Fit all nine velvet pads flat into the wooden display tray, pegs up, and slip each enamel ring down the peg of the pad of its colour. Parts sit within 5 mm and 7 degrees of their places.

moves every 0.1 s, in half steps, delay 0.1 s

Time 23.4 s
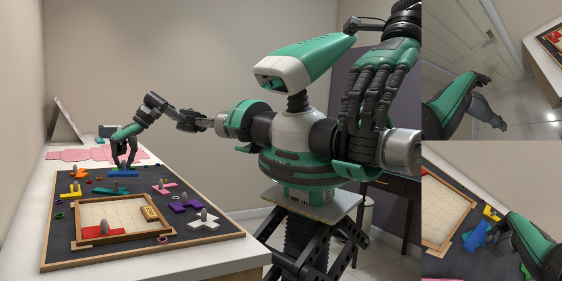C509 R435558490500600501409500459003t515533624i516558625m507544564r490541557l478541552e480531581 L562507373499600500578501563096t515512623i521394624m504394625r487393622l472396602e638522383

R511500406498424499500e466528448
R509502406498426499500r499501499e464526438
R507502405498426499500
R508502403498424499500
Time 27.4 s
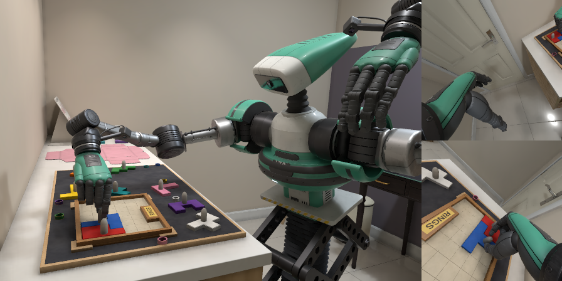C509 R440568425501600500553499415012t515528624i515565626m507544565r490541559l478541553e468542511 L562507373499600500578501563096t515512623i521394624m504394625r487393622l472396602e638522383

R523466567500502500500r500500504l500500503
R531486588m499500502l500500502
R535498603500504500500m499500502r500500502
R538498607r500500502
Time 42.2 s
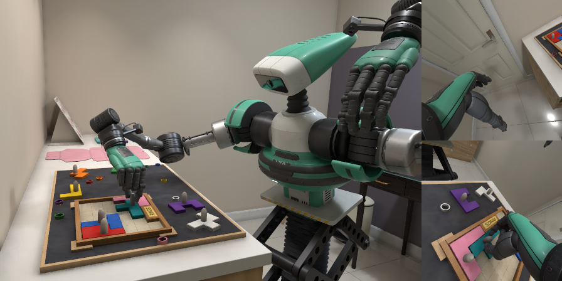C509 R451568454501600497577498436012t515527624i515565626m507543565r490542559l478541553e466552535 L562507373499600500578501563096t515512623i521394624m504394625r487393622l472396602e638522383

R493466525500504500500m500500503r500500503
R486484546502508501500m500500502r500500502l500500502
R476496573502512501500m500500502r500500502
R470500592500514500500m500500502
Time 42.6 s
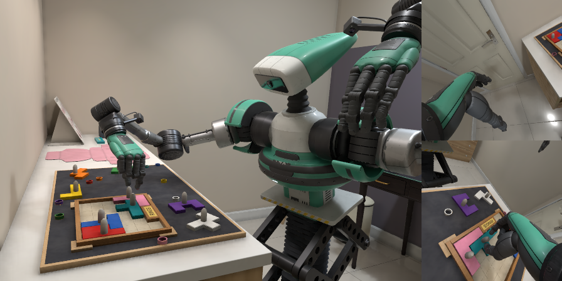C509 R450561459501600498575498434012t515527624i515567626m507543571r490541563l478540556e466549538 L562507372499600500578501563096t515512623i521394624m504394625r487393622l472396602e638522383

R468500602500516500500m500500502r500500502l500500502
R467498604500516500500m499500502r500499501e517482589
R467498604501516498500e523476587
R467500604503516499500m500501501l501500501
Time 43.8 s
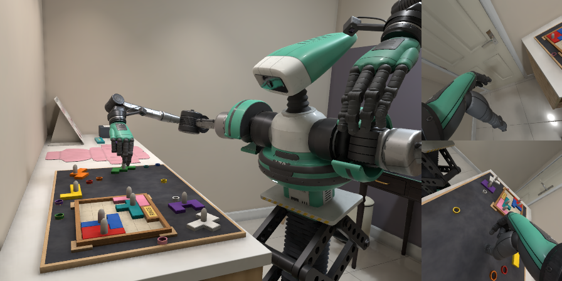C509 R429562522500600498548498413013t515527624i515567626m506543574r490540566l479539560e483530585 L562507373499600500578501563096t515512623i521394624m504394625r487393622l472396602e638522383

R467500604502516501500
R467500599502516501500e513480510
R472504588502514501500e508494506
R476510573501510498500e504502500
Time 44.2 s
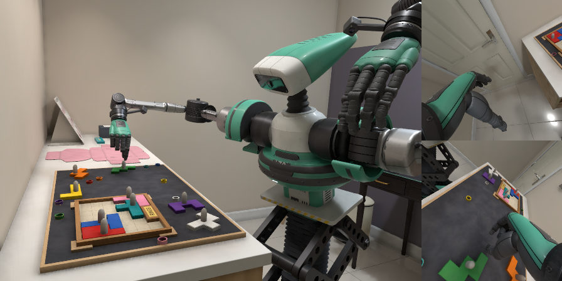C509 R422561544500600499537499407013t515527624i515567626m506543574r490540566l479539560e488521589 L562507373499600500578501563096t515512623i521394624m504394625r487393622l472396602e638522383

R485516548503508499500e498502499 Le502498501
R491516525
R498506510
R500504504
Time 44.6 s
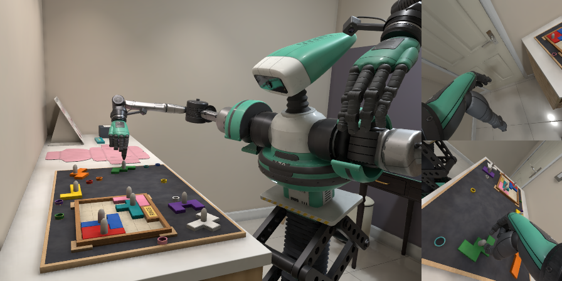C509 R418564555500600499532499405013t515527624i515567626m506543574r490540566l479539560e488521589 L562507373499600500578501563096t515512623i521394624m504394625r487393622l472396602e638521383

R500500500500500500500
hold
hold
R500508500
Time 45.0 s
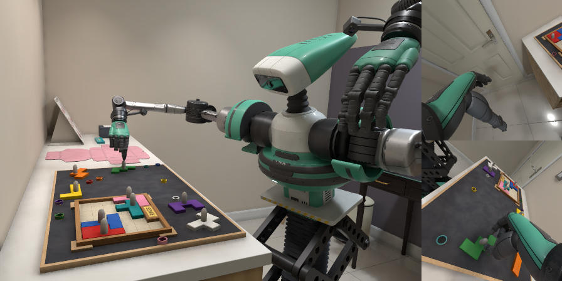C509 R418565555500600499532499405013t515527624i515567626m506543574r490540566l479539560e488521589 L562507373499600500578501563096t515512623i521394624m504394625r487393622l472396602e638522383

R500518500
R499530497
R500534500t500502501i500496500
R500530500t500504501i500494500
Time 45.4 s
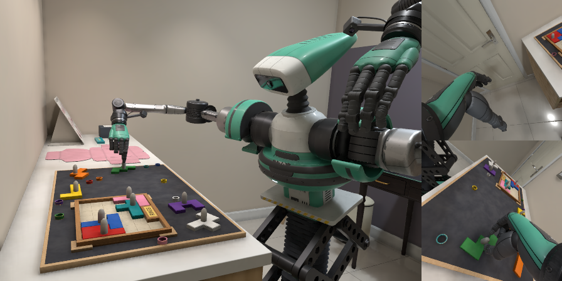C509 R418568555500600499532500405013t515527624i515567626m506543574r490540566l479539560e488521589 L562507373499600500578501563096t515512623i521394624m504394625r487393622l472396602e638522383

R500522500t500504500i500494500
Rt500506500i501493500
R500504500t500506500i501493500
Rt500505500i501493500
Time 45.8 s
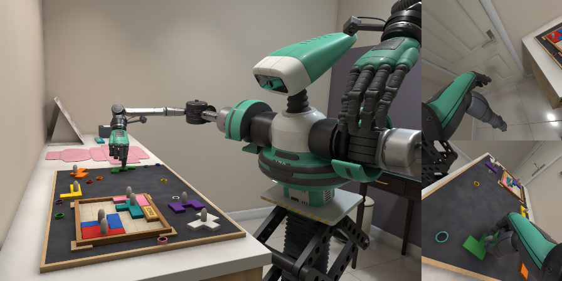C509 R418573555500600499532499405006t515531625i515561626m506543574r490540566l479539560e488522589 L562507373499600500578501563096t515512623i521394624m504394625r487393622l472396602e638522383

Rt501504498i501495498
Rt501508497i502491496m500500498r500501498l500500498
Rt501512495i502487494m500500497r500500497
Ri502488496l501500497
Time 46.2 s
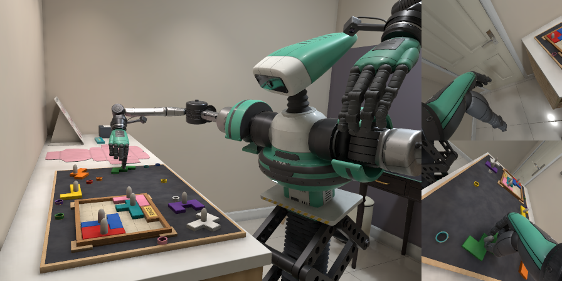C509 R418573555500600499532499405004t515532625i516558626m506544574r490540565l479539559e488522589 L562507373499600500578501563096t515512623i521394624m504394625r487393622l472396602e638522383

Rt501513496m500500497r500500497
Rm500500497r500500497l501500498e499512502
Rt501512497m500500497l500500498
Rm500500497r500500497l500500498e499514502
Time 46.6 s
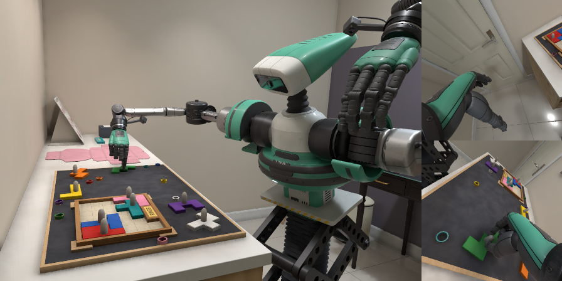C509 R418573555500600499532500405003t515533624i517558626m506544570r490540562l479539556e488523589 L562507373499600500578501563096t515512623i521394624m504394625r487393622l472396602e638521383

hold
Rm500500497r500501497l500501498e501512503
Le502496501
Rm500500497l500501498e501508503
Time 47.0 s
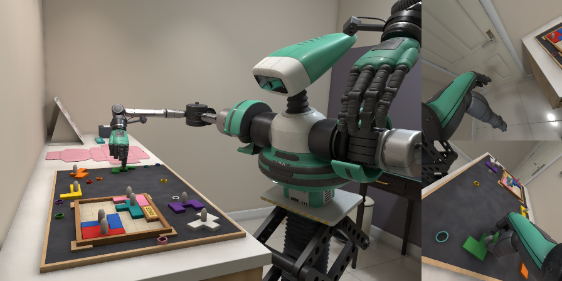C509 R418573555500600499532499405003t515533624i517558626m506544567r491540559l479540554e488525589 L562507373499600500578501563096t515512623i521394624m504394625r487393622l472396602e638522382

Rm500500497r499501498l500501498 Le504496502
Re499510502
Le504496502
Rt502512497m500501499r500502499l500501499e501508503
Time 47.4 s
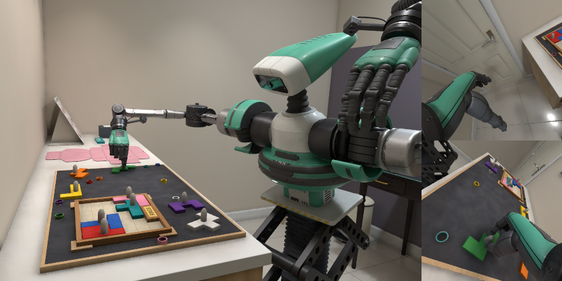C509 R418573555500600499532499405003t515533624i517558626m506544563r490541557l478541552e488526589 L562507373499600500578501563096t515512623i521394624m504394625r487393622l472396602e638522383

Re501506503 Le505492502
R502502501
hold
Re499502502
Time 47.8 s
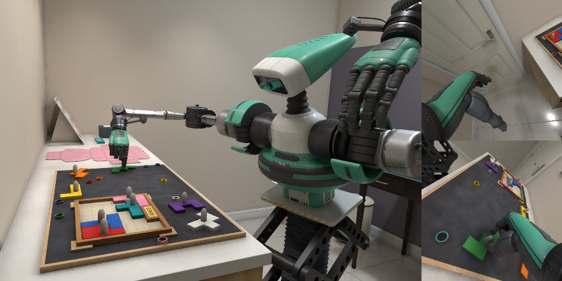C509 R418573555500600499532499405003t515533625i517558626m506545562r490543556l478542551e488527589 L562507373499600500578501563096t515512623i521394624m504394625r487393622l472396602e638521383

hold
hold
hold
R501496498500502500500e501500503
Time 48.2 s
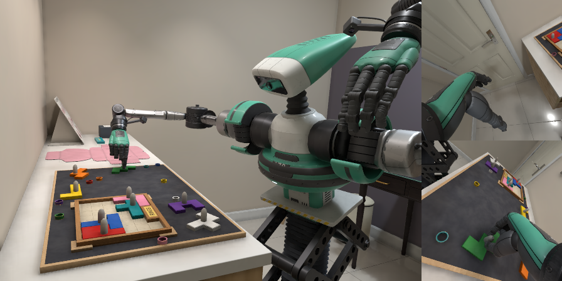C509 R418573555500600499532500405004t515533625i517558626m506545562r490543556l478542551e488527590 L562507373499600500578501563096t515512623i521394624m504394625r487393622l472396602e638522383

R503482488500510500500
R505462474500520500500
R508438447500540500500e527496523
R512426424500558500500
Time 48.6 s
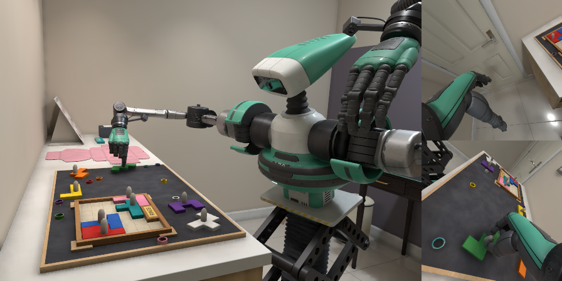C509 R418570552500600500525500403004t515533625i517558626m506545562r490543556l478542551e490527591 L562507373499600500578501563096t515512623i521394624m504394625r487393622l472396602e638522383

R517440407499570502500
R521468400500578500500
R521486393500580500500e521514516
R520496391497582501500t503512496
